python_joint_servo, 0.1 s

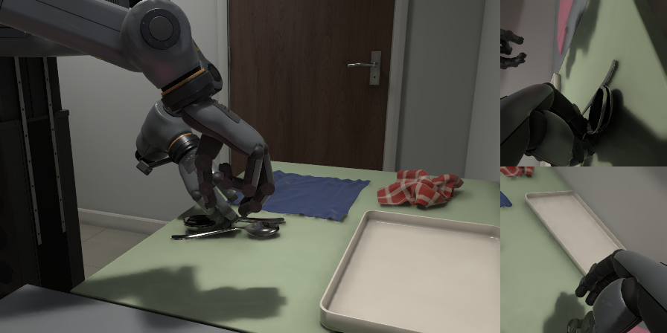R joints 42 82 -63 110 67 -41 28, 566 -309 133, -13 0 -99, 94 32 -13, 28, tips 17 24 124, 26 69 124, 6 69 125, -13 41 66. L joints 31 17 -82 91 -21 -60 34, 471 -105 19, 54 28 -80, -52 85 -5, 0, tips 17 -40 123, 24 -54 124, 6 -55 124, -13 -40 60. Torso joints 725. Base. Camera 803 -838 333, -35 90 -26, 93 37 0
right.servo_j([0.740, 1.431, -1.105, 1.920, 1.177, -0.713, 0.493])
right.gripper.move(0.028)
right.move_thumb(0.017, 0.024, 0.124)
right.move_index(0.026, 0.069, 0.124)
right.move_middle(0.006, 0.069, 0.125)
right.move_ring(-0.013, 0.041, 0.066)
left.servo_j([0.540, 0.304, -1.428, 1.586, -0.369, -1.047, 0.588])
left.gripper.move(0.000)
left.move_thumb(0.017, -0.040, 0.123)
left.move_index(0.024, -0.054, 0.124)
left.move_middle(0.006, -0.055, 0.124)
left.move_ring(-0.013, -0.040, 0.060)
torso.move(0.725)
base.move(0.000, 0.000, 0.000)

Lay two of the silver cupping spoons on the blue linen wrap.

right.gripper.move(0.029)
right.move_thumb(0.016, 0.024, 0.124)
right.move_index(0.025, 0.069, 0.124)
left.servo_j([0.540, 0.309, -1.425, 1.601, -0.359, -1.059, 0.578])
left.move_thumb(0.019, -0.053, 0.118)
left.move_index(0.023, -0.046, 0.122)
left.move_middle(0.006, -0.049, 0.121)
left.move_ring(-0.013, -0.040, 0.059)
